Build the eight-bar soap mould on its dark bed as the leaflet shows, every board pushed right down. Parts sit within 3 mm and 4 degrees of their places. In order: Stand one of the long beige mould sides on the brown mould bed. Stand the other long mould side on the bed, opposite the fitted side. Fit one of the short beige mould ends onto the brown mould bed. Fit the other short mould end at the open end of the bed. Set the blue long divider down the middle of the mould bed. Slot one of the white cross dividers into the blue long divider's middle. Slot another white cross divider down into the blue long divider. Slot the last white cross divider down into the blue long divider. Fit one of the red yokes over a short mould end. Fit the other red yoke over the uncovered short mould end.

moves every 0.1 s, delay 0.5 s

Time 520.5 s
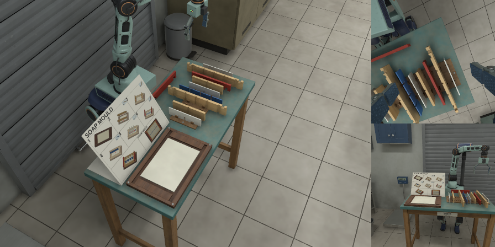C549 R512779647498600499561502579138e433718618

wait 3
R500501500e499495500
Re499491500
Re499489500
Re499488500
Re499486501
Re499485501
Re499483500
Re500481500
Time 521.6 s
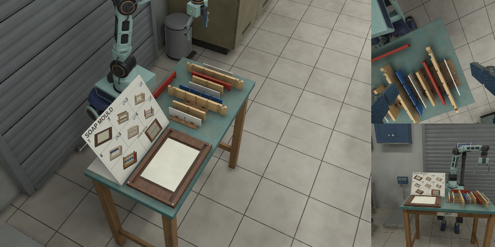C549 R513780647498600499561502579138e432716618

Re501480500
Re501480499
Re502480499
Re502480499
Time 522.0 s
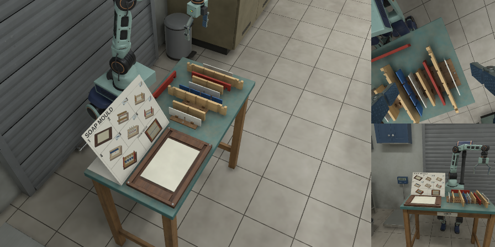C549 R513780647498600499561502579138e432711618

R500500501e503480499
Re503480499
Re503480499
Re504480498
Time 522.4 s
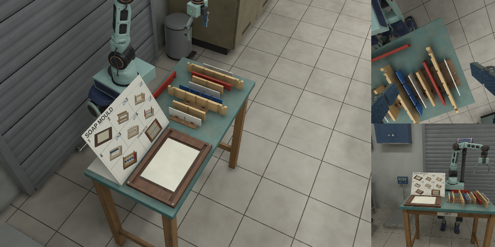C549 R513780647498600499561502579138e433702618

R499500500e505481498
Re505481498
Re506481498
Re506482498
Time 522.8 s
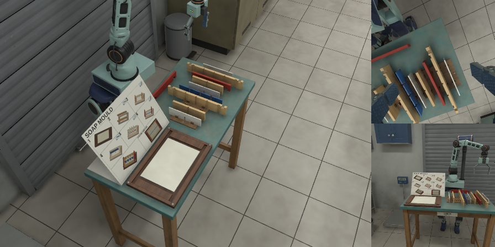C549 R513780647498600499561502579138e434693617

R500500501e506485498
Re505488499
R500499500e503490499
Re502492499
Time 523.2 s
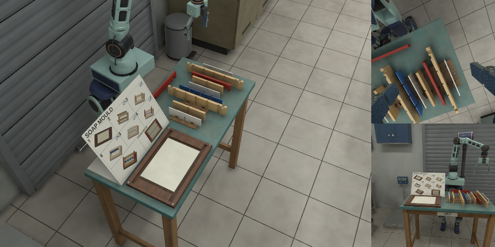C549 R512780647498600499561502579138e437685616

R500499500
Re501496499
hold
hold
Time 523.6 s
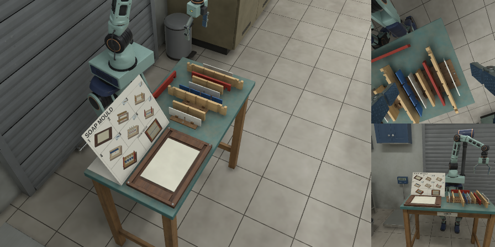C549 R513780647498600499561502579138e440678615

hold
hold
B500499500
B500495500
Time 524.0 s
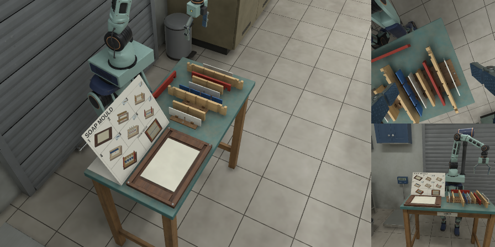C549 R512780647498600499561502579138e441675615

B501488500
B501481500
B501476500
B501472500
B502469500
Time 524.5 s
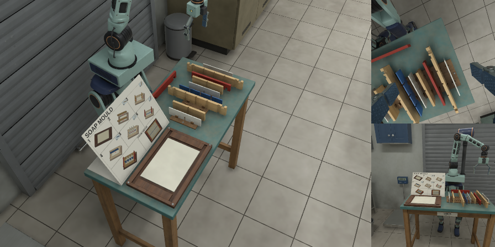C549 R512780647498600499561502579138e441675615

B502467500
B502466500
B502467500
B502469500
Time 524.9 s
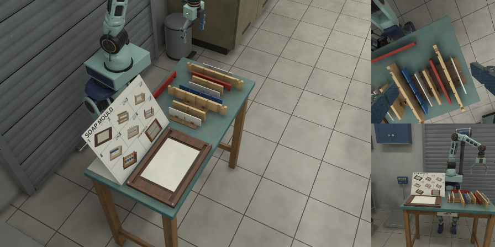C549 R507780640498600499561502579138e437675609

B501473500
B501477500
B501483500
B501488500
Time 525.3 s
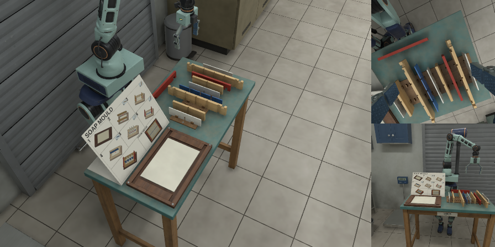C549 R499780627498600499561502579138e429675597

hold
hold
hold
hold
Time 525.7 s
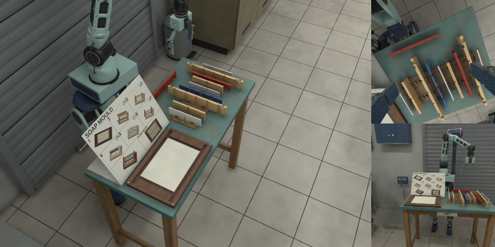C549 R492779618498600499561502579138e422675587

hold
hold
R510501504500500500460
R522502507500499500460
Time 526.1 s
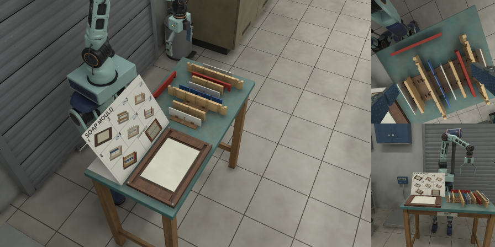C549 R492780616498600499561502579138e420675584

R535506511500498500460
R543511514501497499460
R548518516501496499460
R549525517500495499460
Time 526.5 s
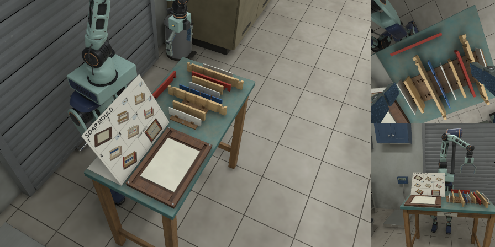C549 R492780616498600499561502579138e420675584

R547533517501494499460
R543539515501494498460
R536545511501495498466
R529549509501496498500e533534506
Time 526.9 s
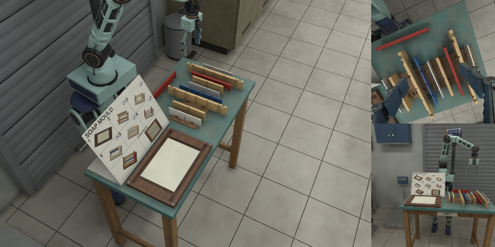C549 R508783621498600499558502581098e436681582

R520549507e526530504
R512543505e518523504
R506531502
R502521501
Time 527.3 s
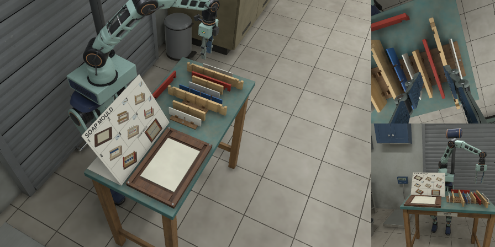C549 R528798628498600499551501586039e458696584

R500510500
hold
hold
hold
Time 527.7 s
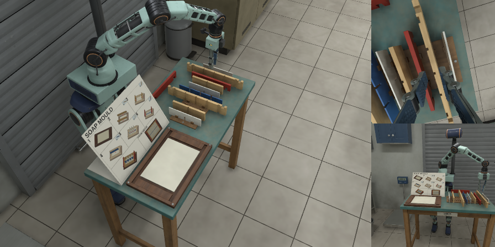C549 R536818630499600500548501588027e471710587

hold
R503506500499499500500
R506513499
R506519498
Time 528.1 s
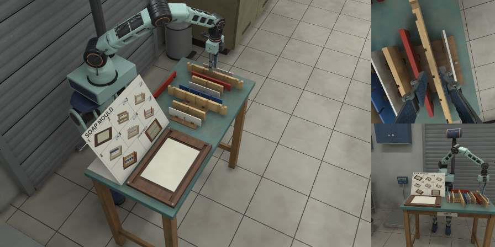C549 R536822631500600500548500588027e472712588

R505519497
R503514498
R502510500
R501506500
hold
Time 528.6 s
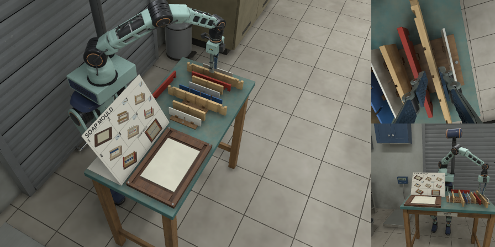C549 R537824630500600499548501588027e474714588

hold
R500500500500500500473
hold
hold
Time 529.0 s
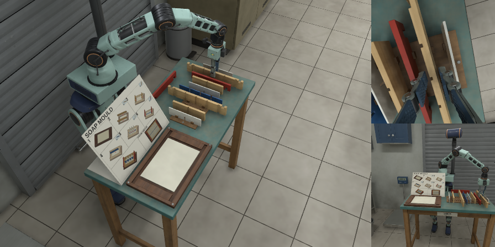C549 R539831630499600499548501588027e476718589

hold
hold
hold
hold
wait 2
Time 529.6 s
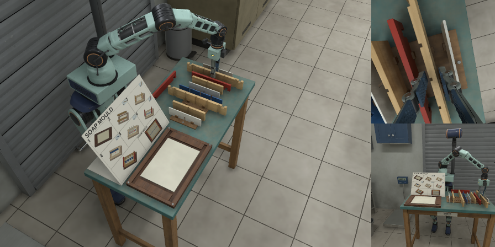C549 R539832629500600499548501588027e476719589

hold
hold
hold
R500489500
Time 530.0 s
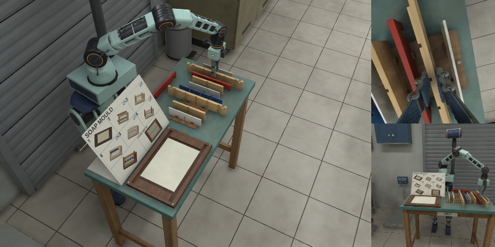C549 R539832629500600499548501588014e476719589

R499477499
R497464491
R493459480500499500500
R488466464500497500500e479472473
R483478453500494500500e478475467
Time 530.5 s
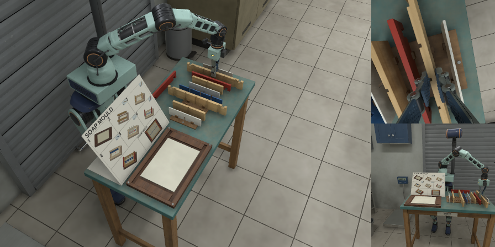C549 R539832629500600499548501588013e476719589

R481489447500487500500e478480465
R479496445500480500500
R479499446500476501500
R479499447499473501500
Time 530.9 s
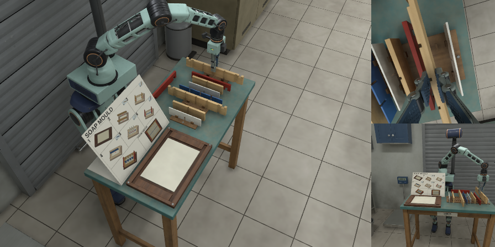C549 R538818625500600499547501588013e471710585

R478499447499471500500
R477499448500470500500
R477499450500469500500
R476499450499469500500e473496469
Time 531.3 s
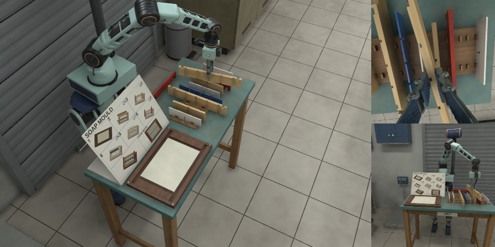C549 R529812603501600499529500596013e460700570

R474499450499469500500
R473499451499469500500
R472499450499470500500
R471499450499473500500
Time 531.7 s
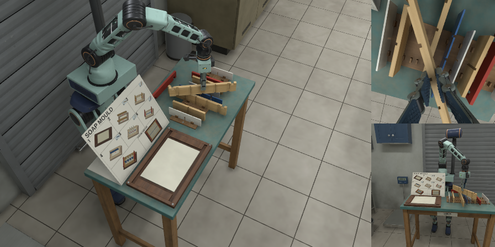C549 R519812580501600499485501599013e449695556

R468499450499476500500
R467499451499480500500e465501480
R466500451499486500500
R465501450500493501500
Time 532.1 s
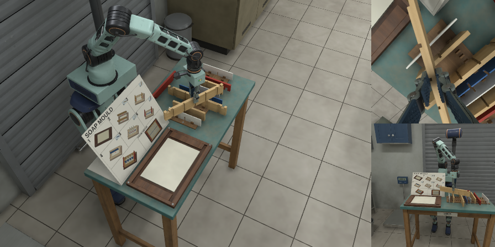C549 R507812558501600499441501581013e436693543

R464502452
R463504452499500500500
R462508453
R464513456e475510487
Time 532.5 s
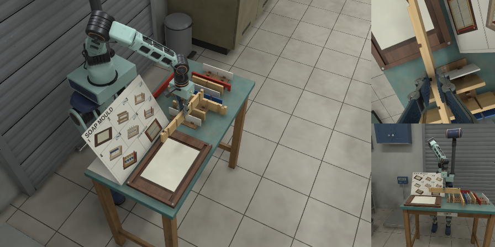C549 R493812536502600499415502553013e420693534

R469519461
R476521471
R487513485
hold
